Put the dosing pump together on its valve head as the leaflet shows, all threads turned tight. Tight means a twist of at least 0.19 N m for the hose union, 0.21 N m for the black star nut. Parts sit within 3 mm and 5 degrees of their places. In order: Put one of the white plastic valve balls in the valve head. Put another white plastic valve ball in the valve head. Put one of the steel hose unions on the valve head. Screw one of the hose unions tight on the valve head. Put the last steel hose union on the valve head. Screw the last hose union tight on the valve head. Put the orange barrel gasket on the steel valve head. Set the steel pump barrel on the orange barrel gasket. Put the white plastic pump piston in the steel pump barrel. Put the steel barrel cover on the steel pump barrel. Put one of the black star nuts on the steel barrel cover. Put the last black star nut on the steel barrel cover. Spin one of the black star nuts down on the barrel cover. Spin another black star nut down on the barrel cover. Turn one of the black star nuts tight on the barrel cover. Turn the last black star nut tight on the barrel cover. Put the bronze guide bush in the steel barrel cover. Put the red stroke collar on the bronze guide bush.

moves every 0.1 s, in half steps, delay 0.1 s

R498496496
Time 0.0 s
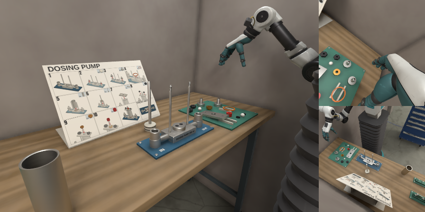C519 R585516457500600500437500577096t515488623i521606624m504606625r487607622l472604602e656517413

E491500
E469500
E437499
E404498
R501498497 E377498
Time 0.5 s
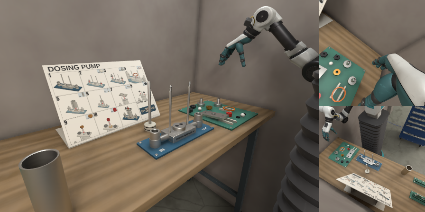C519 R585516457500600500437500577096t515488623i521606624m504606625r487607622l472604602e656517413

E360498
E355498
R500496497 E364498
E385498
E417499
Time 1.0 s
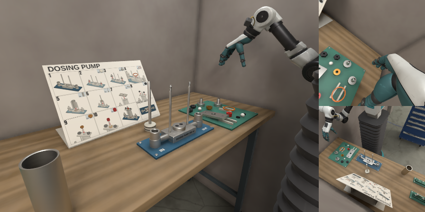C519 R585516457500600500437500577096t515488623i521606624m504606625r487607622l472604602e656517413

E452499
hold
hold
hold
hold
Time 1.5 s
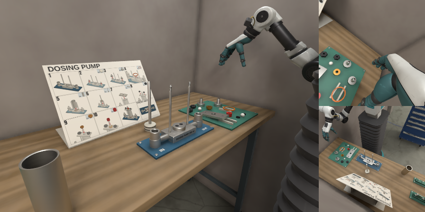C519 R585516457500600500437500577096t515488623i521606624m504606625r487607622l472604602e656517413

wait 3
R500498496e508496496
Re510488490
Re512482486
Re512480484
R498498498e512484486
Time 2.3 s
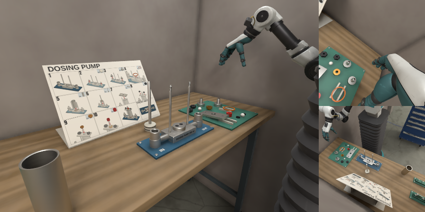C519 R585515457500600500437500577096t515488623i521606624m504606625r487607622l472604602e657515412

Re508488492
hold
hold
hold
R500496496
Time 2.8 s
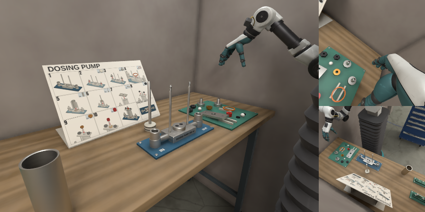C519 R585516457500600500437500577096t515488623i521606624m504606625r487607622l472604602e658513409

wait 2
Rr500499500
Ri501500500m501500500r500480501l501492504
Ri502500500m502500500r501448487l503463506
Ri502500500r502438457l507439486
Rr502459447l506447460
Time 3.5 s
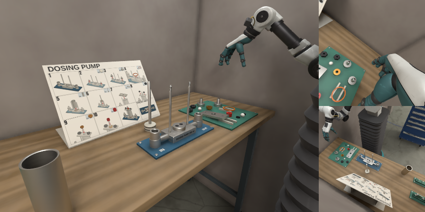C519 R585516457500600500437500577096t515488623i522605624m505606625r488567616l474579609e658513410

Rr502486461l505474456
Rr501498487l501496474
Rr500500498l500500492
Rt500505501i500493501m500494500r500500497l500500495
Rt500512501i500485501m500488500
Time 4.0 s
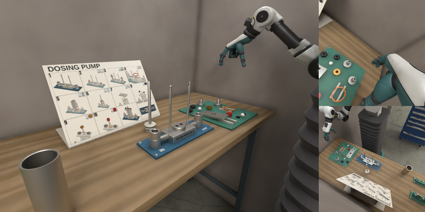C519 R585516457500600500437500577096t515488623i523606624m506606625r490539569l479539564e658513410

Rt500513501i501486501m500488500
Rt500513500i501489500m500488500
Rt500512500i500489500m500488500
Rt500513500i500489500m501488500
Rt500513500i500489500m501488500
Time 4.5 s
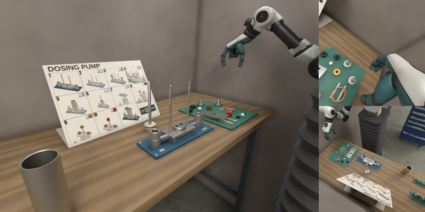C519 R585516457500600500437500577063t515508624i524584626m506587625r490540566l479539560e658513410

Rt500511500i500488500m500488500
Rt500510500i500494500m500488500
Rt500507500i500494500m500495500
Rt500502500m500496500
Rt500499500i500498500m500499500
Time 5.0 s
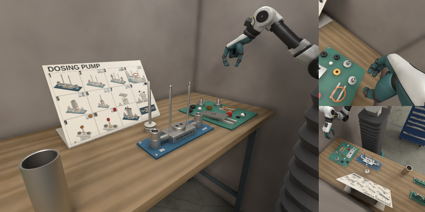C519 R585516457500600500437500577034t515522624i524572626m506571625r490540566l479539560e658513410

Rt500504499i500496499m500496499r500501499l500501499
Rt499500500i500499500m500499500r500501500
Rt500504499i500498499m500498499l500500499
Rt500500501i500502500m500501500r500500501
hold
Rl500500501
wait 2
R498494496t500500499
R498494494
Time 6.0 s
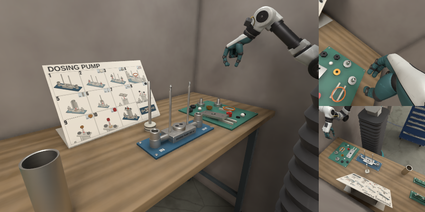C519 R585516457500600500437500577030t515524625i524569625m506569625r490540566l478539560e658513410

hold
hold
R500496498
hold
B499502502
B496507507
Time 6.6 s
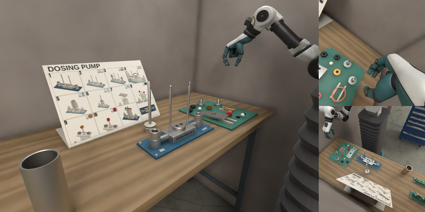C519 R585515456500600500437500577030t515524624i524569625m506569625r490540566l478539560e658513410

B491514515
B485522524
B480530531
B476535537
B473539542
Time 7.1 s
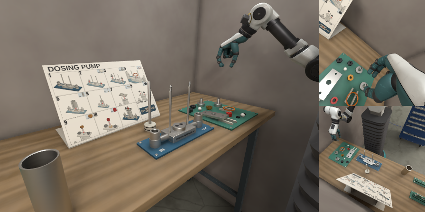C519 R570515440500600500430500572030t515524624i524569625m506569625r490540566l478539560e649513401

B471542546
B470544548
B469545549
B470544547
B472540543
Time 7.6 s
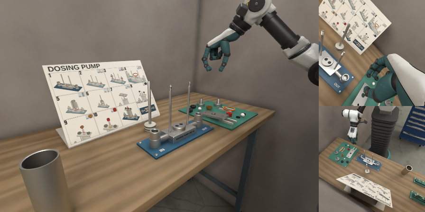C519 R545515402500600500419500559030t515524624i524569625m506569625r490540566l478539560e629513378

B475536539
B480531533
B484525527
B489517519
B494509510
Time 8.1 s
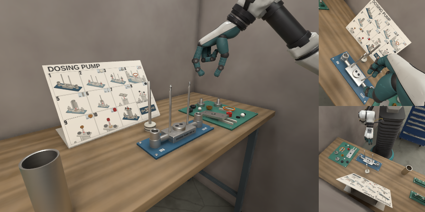C519 R531515371500600500412500548030t515524624i524569625m506569625r490540566l478539560e617513357

hold
hold
hold
hold
hold
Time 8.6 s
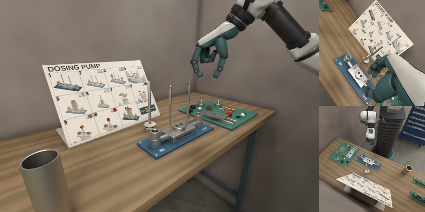C519 R530516370500600499412500547030t515524624i524569625m506569625r490540566l478539560e616513355

hold
hold
hold
hold
R511490509500502500500
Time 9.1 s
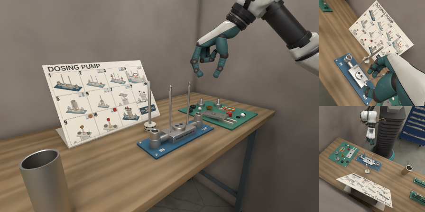C519 R530515369500600500412500547030t515524624i524569625m506569625r490540566l478539560e615513354

R523484521500506500500
R544484544500512500500
R559492564500518500500
R573504578500524500500
R576516584500530500500
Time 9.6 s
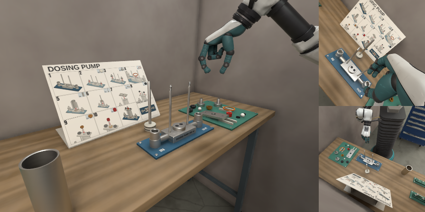C519 R539514380500600500417500555030t515524624i524569625m506569625r490540566l478539560e625507363

R574534579500532500500
R572546575501534498500
R569560570499532497500
R567568565498530499500
R567574560500528500500
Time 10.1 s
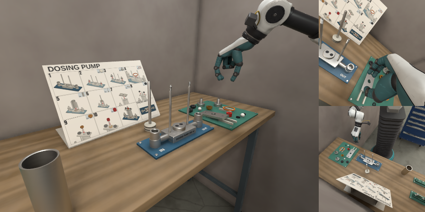C519 R558525399501600499435502576030t515524624i524569625m506569625r490540566l478539560e649494373

R569576557501526498500
R570574555501522498500
R572574556500520500500
R576570556502516501500
R576566556502514501500
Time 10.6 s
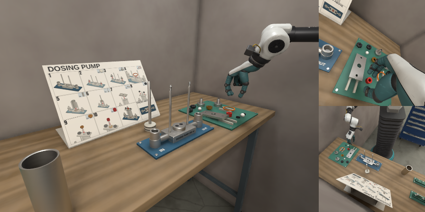C519 R575544414500600498451502587030t515524624i524569625m506569625r490540566l478539560e663485373

R575560553502512501500
R569556551502510501500
R554542537503508499500
R535530524
R516514509
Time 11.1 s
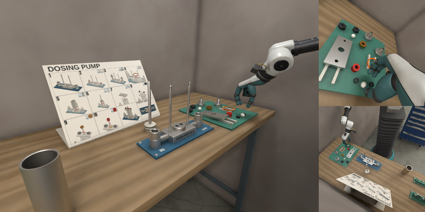C519 R592559426500600500459500591030t515524624i524569625m506569625r490540566l478539560e669479373

hold
hold
R498496499
hold
hold
R498514499502492501500
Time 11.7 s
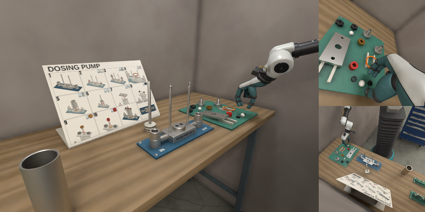C519 R593560427500600500459500591030t515524624i524569625m506569625r490540566l478539560e670480373

R497532501502484501500
R497544501499486502500
R498544499
R499536497500498500500
R499526497
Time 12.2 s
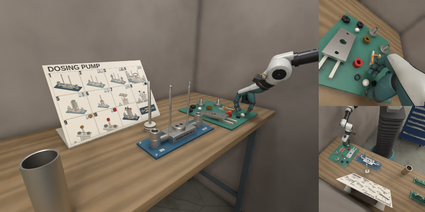C519 R593568428499600500452500588030t515524624i524569625m506569625r490540566l478539560e668488369

R499512497
hold
hold
hold
Rt500504500i500496500m500496500
hold
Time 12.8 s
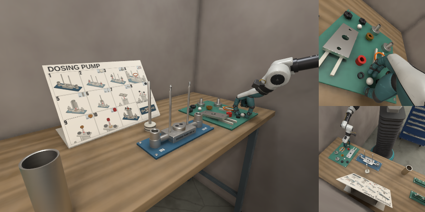C519 R593572428500600500452500588030t515524624i524569625m506569625r490540566l478539560e667491367

Ri500496500m500496500
Rt500503500i500496500m500496500
Rt500503500i500496500m500496500
Rt500503500i500496500m500496500
Rt500503500i500495500m500496500
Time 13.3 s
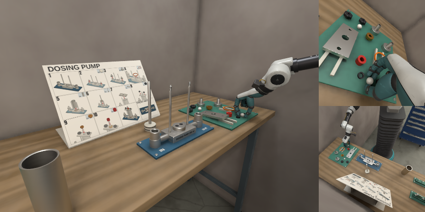C519 R593572428500600500452500588017t515530624i524562625m506562625r490540566l478539560e667491367

Rt500503500i500495500m500496500
Rt500499500i500495500m500501500
Rt500502499i499499499m500499499
Rt501507498i499498499m500497499r500500497l501500498
Rt501507498i499500499m500498499
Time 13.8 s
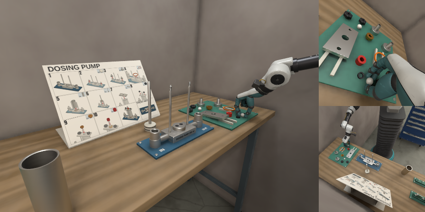C519 R593572428500600500452500588014t515530624i524559625m506560625r490540566l478539560e667491367

Rt500504500m500499500r500500497l501500497
Rt500504499i500498499m500498499r500500497l500500497
Rr500500497
Rl500501498
Rt500505499r500501498
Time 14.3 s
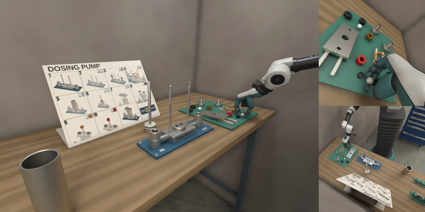C519 R593572428500600500452500588013t515531624i524559625m507560625r490540561l479539556e667491367

Rm499497499l500501499
Rl500501499
R498498499r499501499
Ri499497500m500497499
Rl500500499
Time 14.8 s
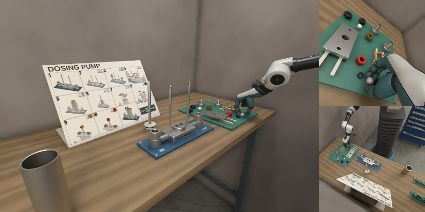C519 R593572428500600500452500588013t515532624i524559625m506560625r490542560l478541554e667491367

Rr500500499
Rt500506499
R499498497
R499494497
R499482497i500497499m500497499r500501499l501500499
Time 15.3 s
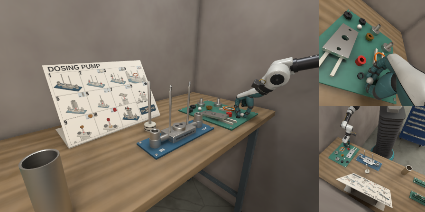C519 R593572428500600500452500588013t515532624i523559626m506560625r490542559l478541553e667492367

R496464500499502502500
R491440505496506509500
R485422509493510516500
R479412517491516525500
R472414523490522533500
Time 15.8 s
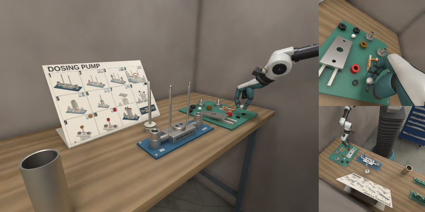C519 R591560430492600497456499590013t515532624i524559626m506560625r490542558l479541552e669482372

R470430524489524535500
R471448520490522533500
R478468514492516527500
R487482510496512518500
R494490504500506511500
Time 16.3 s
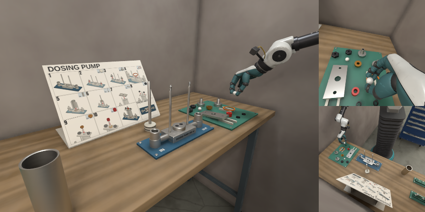C519 R584546435465594493473497596013t515532624i524559626m506560625r490542558l479541552e670472376

R496494498
hold
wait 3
R498496495
hold
Rt501507498
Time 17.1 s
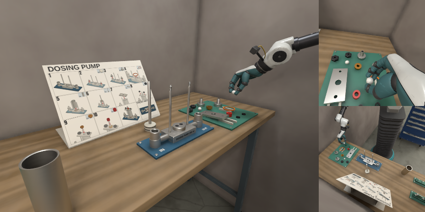C519 R583546436462592494475496597013t515532624i524559626m506560625r490542558l479541552e670472376

hold
hold
R487490501501502512500
R472482503504506526500
R458474506507508543500
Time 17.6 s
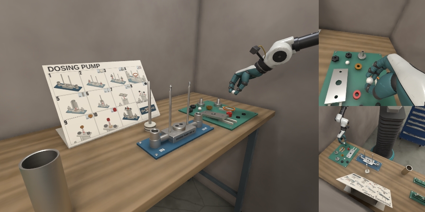C519 R582545436460591494475495597012t515532624i524559626m506560625r490542558l479541552e670472376

R452468505510508551500
R455464504510508552500
R456462500510506552500e496556479
R459460499510506552500e491564470
R461452498513510558500
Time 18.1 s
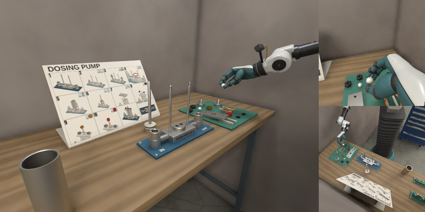C519 R570537438427568503486481597012t515532624i524559626m506560625r490542558l479541552e669481372

R459440493515512564500
R459438488516518568500
R456436487510522572500
R454440486502526573500
R451444483493528571500
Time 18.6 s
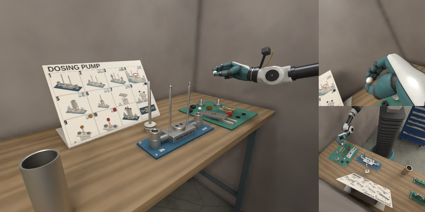C519 R560524439405525517509469594012t515532624i524559626m506560625r490542558l479541552e662501363

R447450481484528571500
R445452482475526570500
R445452482469520569500
R443454481462516571500
R445456480458512569500
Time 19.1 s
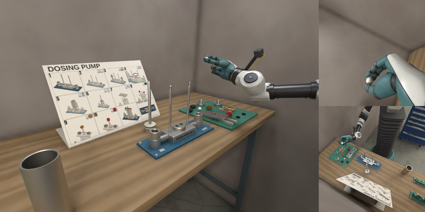C519 R547508436416467542544502590012t515532624i524559626m506560625r490542558l479541552e638518350

R446460478457510566500
R448462479458506565500
R449466477458504565500
R449470477456502566500
R450474475455500567500
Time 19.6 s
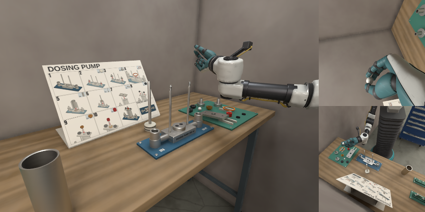C519 R535499433444446563536552577012t515532624i524559626m506560625r490542558l479541552e612521339

R447478472453498567500
R447482468452496564500
R446486465454496560500
R446488463454496560500
R444494460452496560500
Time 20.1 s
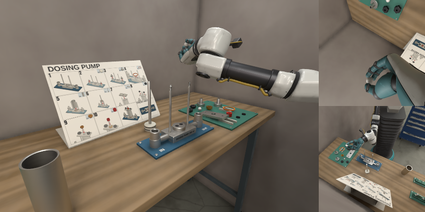C519 R522494427476454586489589544012t515532624i524559626m506560625r490542558l479541552e593517331

R441496456448496558500
R437500450446496557500
R435502445443496555500
R437506439442498551500
R442508437442498547500
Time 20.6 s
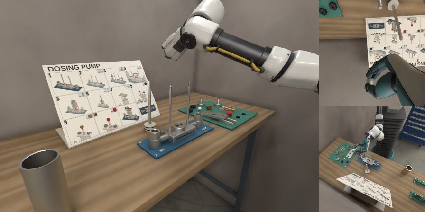C519 R507496416489489599443582503012t515532624i524559626m506560625r490542558l479541552e581510325

R442516433441500544500
R444518429437502542500
R449524427437504538500
R454528425437506533500
R463538427435510528500
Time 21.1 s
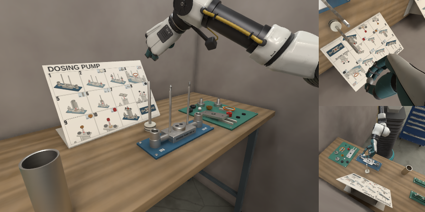C519 R492503400486535593417546470012t515532624i524559626m506560625r490542558l479541552e574505321

R470544430435514524500
R477554433435518519500
R485564436437522514500
R493578442437526509500
R499586447438532506500
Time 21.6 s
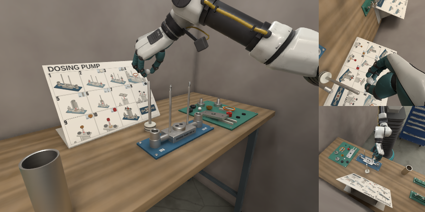C519 R484517382485576563406510466012t515532624i524559626m506560625r490542558l479541552e573504319

R509594456445536502500
R514594463452538499500
R518588473461536498500
R518574479470532498500
R516556488479524497500
